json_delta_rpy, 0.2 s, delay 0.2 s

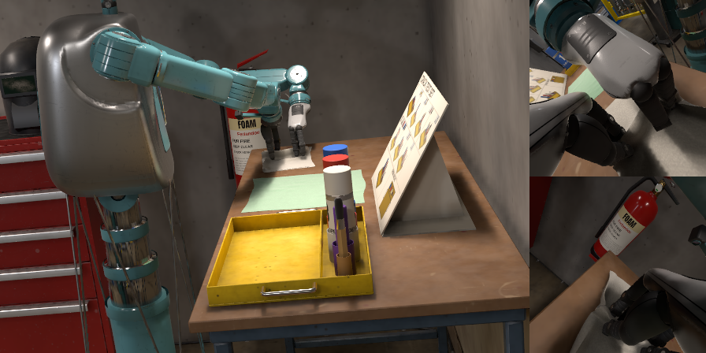R 450 193 22, 0 0 -100, 27 96 0, 0, tips 15 35 125, 22 49 125, 2 49 126. L 526 171 21, 0 0 -100, 27 96 0, 0, tips 16 -36 125, 22 -49 125, 3 -49 125. Base. Camera 57 -2095 595, 15 95 -27, 98 -19 -12

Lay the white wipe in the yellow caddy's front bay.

{"right": {"position": {"x": 0.0, "y": 0.1, "z": 11.8}}, "left": {"position": {"x": -0.4, "y": 0.1, "z": 11.7}}}
